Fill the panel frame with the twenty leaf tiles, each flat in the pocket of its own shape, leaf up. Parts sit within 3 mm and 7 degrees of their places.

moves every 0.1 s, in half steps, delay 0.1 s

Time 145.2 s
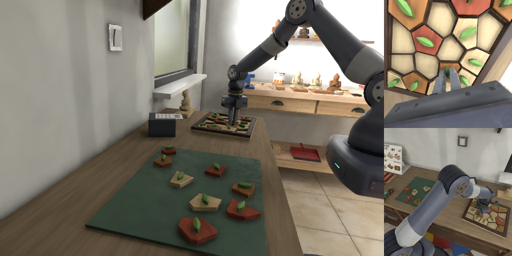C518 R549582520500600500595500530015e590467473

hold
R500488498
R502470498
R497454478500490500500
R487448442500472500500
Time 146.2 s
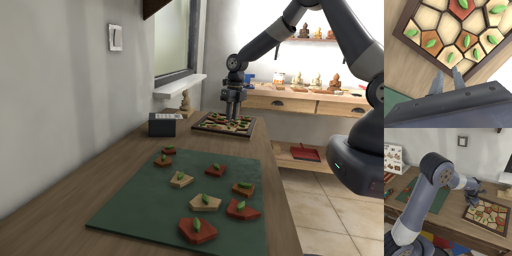C518 R542571493500600500573500569024e590453454

R471498381500442500500
R471500381498444500500
R469500383498444500500
R469498381500442500500
R469498381500442500500
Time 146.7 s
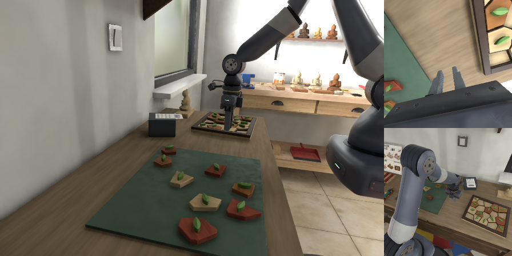C518 R534571464500600500531500595024e586450441

R471498381498442500500
R471498381498442500500
R471500383498442500500
R469500383498442502500
R469498383498444502500
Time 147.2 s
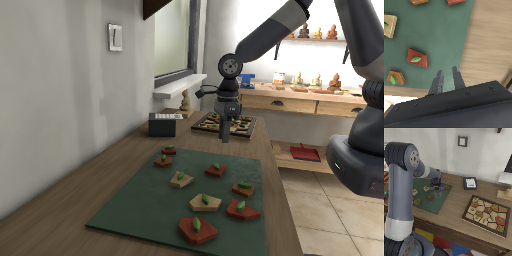C518 R525571428500600500471500596024e581450421

R469498383498444500500
R471500383500442500500
R471500383500442500500
R471498383498442500500
R471498385498444500500
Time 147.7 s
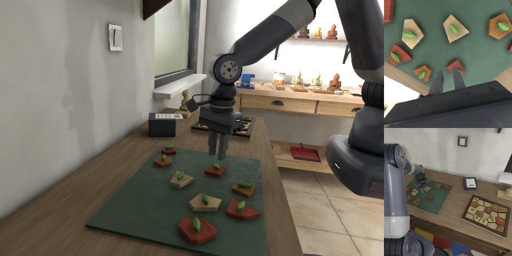C518 R517571398500600501429500570024e577454408

R471498383498444500500
R469498383498442500500
R471500387498444502500
R474502395498448502500
R478508406500454500500
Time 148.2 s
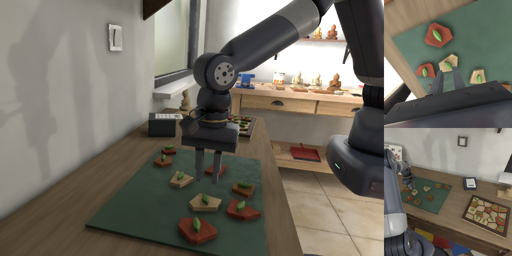C518 R509571366500600500403500524024e573463392

R482518426500464500500
R489522450498476502500
R493520474498486502500
R498514490
hold
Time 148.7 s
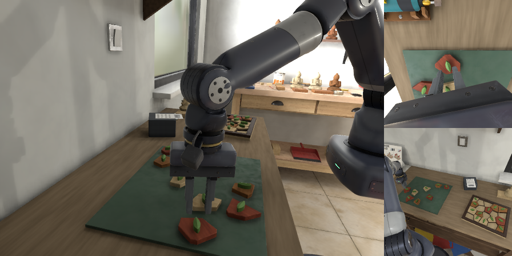C518 R504576348500600500400500493024e568474382

hold
hold
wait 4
R502498504
hold
hold
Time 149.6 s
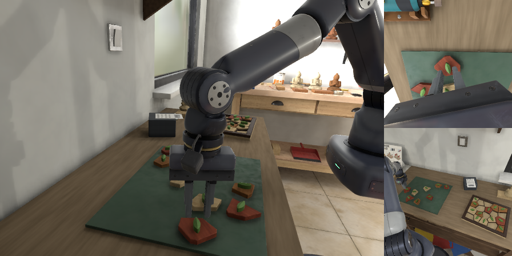C518 R504577348500600500400500493024e568474382

hold
R502508502
R502518502
R502524504
R502524502
R502518502
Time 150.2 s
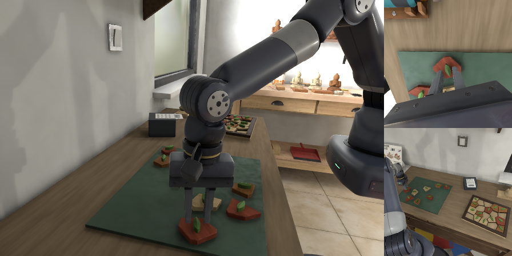C518 R504581348500600500400500493024e567476382

R502512500
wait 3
R502498502
hold
hold
R502498502500500500476
hold
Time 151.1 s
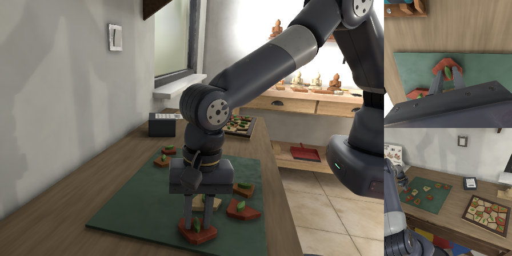C518 R504583348500600500400500493024e567477381

hold
hold
hold
hold
R502488502
R502470502
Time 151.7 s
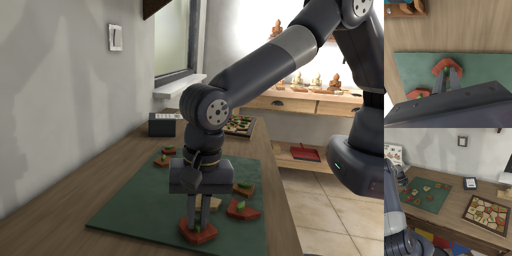C518 R504583348500600500400500493012e567477381

R504448518500510500500
R509432546500528500500
R516438578500550500500
R520462604500566500500
R525484619500576498500
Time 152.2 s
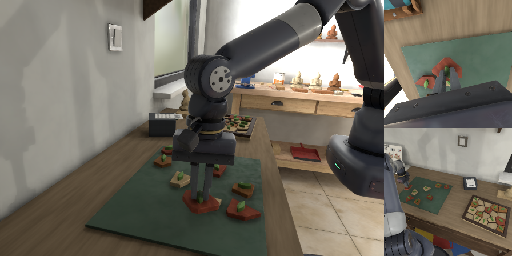C518 R506571358499600500401499514012e571467388

R525494623500578498500
R523498622500578500500
R523498622502578500500
R525498621502578500500
R525498623500578500500
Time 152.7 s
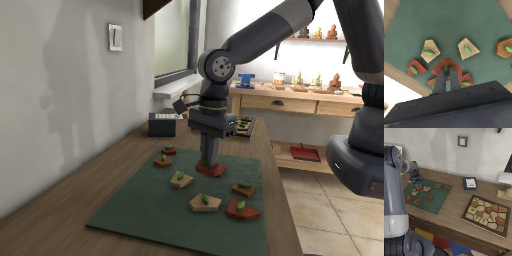C518 R512569390500600500436500577012e575456405

R523498624500578500500
R523498622500578500500
R525498621502578500500
R525498623502578498500
R523498624500580500500
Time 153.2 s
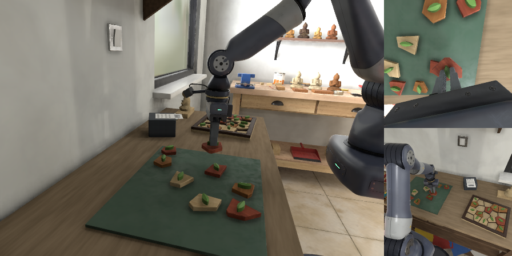C518 R518569424500600500505500600012e579452421

R523500622500578500500
R525500621502578500500
R523500620502578500500
R523498620502578500500
R525498623500578500500
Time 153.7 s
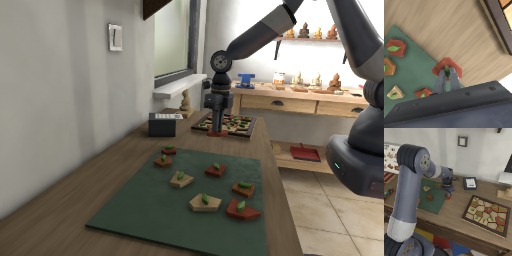C518 R524569457500600500572500569012e582452437

R525498623500578500500
R523500622500578500500
R523498622502578500500
R523498622502578500500
R523500618502576500500
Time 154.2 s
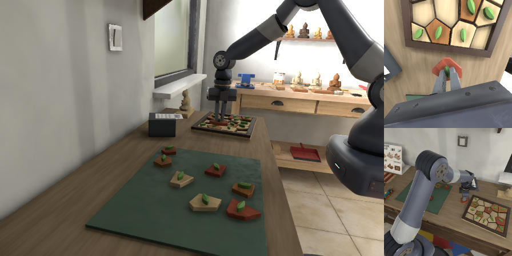C518 R530569491500600499600500502012e585457454

R523504610500572500500
R520510598500564500500
R516518578502550500500
R511522552502534500500
R507522526502518500500
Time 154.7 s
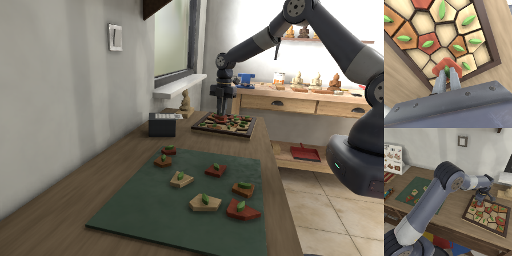C518 R535572520500600500580500440012e586469471

R502516512500508500500
hold
hold
R502498498502500500500
R502498498
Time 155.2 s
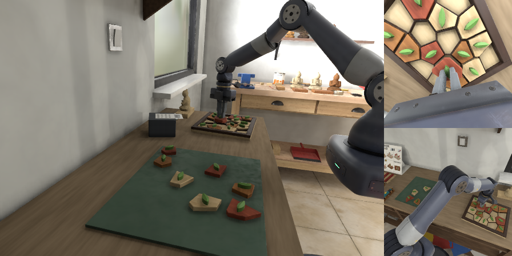C518 R536575523500600499576500436012e585471472

hold
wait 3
R502498498
R502498496
hold
hold
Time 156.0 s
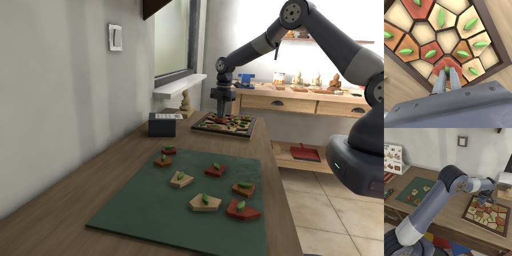C518 R536575522500600500576500435012e585470472

hold
R502510498500502500500
R500522498
R500528498
R500526498
R502520498
